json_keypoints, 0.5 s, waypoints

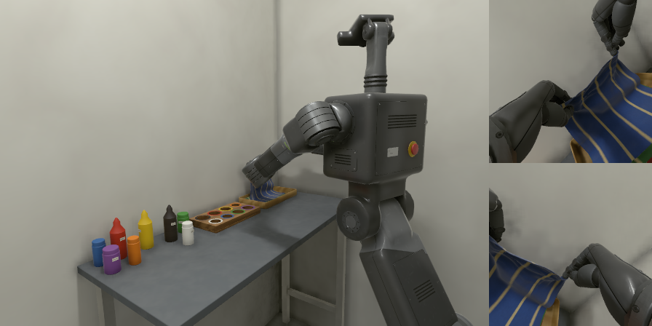R 746 -181 171, 48 16 -86, 82 28 50, 0, tips 12 55 120, 21 43 123, 1 52 127, -13 47 122, -28 49 110. L 685 -20 134, 49 -2 -87, -87 3 -49, 0, tips 15 -54 119, 21 -58 126, 3 -52 124, -13 -49 122, -27 -51 109. Base. Camera -572 827 448, 84 -53 -16, -54 -84 -3
{"right": {"points": [689.0, -200.6, 274.9, 737.9, -184.2, 166.1, 754.3, -178.6, 176.2], "thumb": [11.7, 55.4, 119.8], "index": [21.0, 42.7, 122.9], "middle": [0.8, 51.7, 127.4], "ring": [-12.6, 46.8, 121.8], "little": [-27.8, 49.1, 109.7]}, "left": {"points": [627.0, -17.9, 238.4, 676.6, -20.2, 128.7, 694.1, -20.7, 138.4], "thumb": [14.9, -53.6, 118.7], "index": [21.2, -58.2, 126.2], "middle": [3.0, -52.2, 123.7], "ring": [-12.6, -49.1, 121.7], "little": [-27.4, -51.4, 109.5]}, "base": [0.0, 0.0, 0.000]}

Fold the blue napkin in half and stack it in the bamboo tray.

{"right": {"points": [701.3, -194.1, 258.3, 750.2, -177.8, 149.5, 766.6, -172.2, 159.6], "thumb": [18.8, 76.2, 107.5], "index": [18.3, 29.7, 115.8], "middle": [4.8, 38.8, 120.4], "ring": [-12.5, 47.5, 121.8], "little": [-27.7, 49.5, 109.7]}, "left": {"points": [637.2, -11.7, 223.1, 686.8, -14.0, 113.4, 704.3, -14.5, 123.1], "thumb": [18.7, -69.7, 109.3], "index": [19.4, -37.7, 117.6], "middle": [4.1, -46.1, 120.7], "ring": [-12.6, -49.0, 121.7], "little": [-27.3, -51.3, 109.5]}, "base": [0.0, 0.1, 0.000]}
